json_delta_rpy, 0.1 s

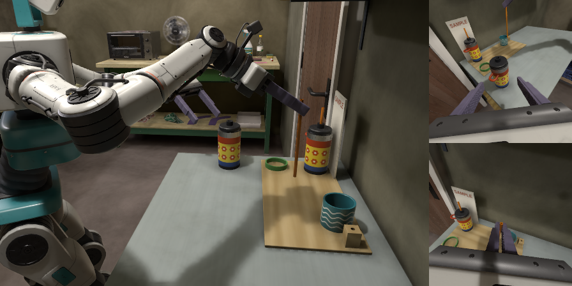R 587 -495 282, 77 -32 -56, -38 -92 0, 7. L 550 -71 153, 23 -80 -56, -96 -27 0, 95. Camera 75 -1028 489, 43 82 -38, 88 -47 -1

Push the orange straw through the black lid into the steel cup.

{"right": {"position": {"x": -0.7, "y": 23.3, "z": 6.1}, "rotation": {"roll": 0.0, "pitch": 0.1, "yaw": 2.2}, "grip": 0.06}}
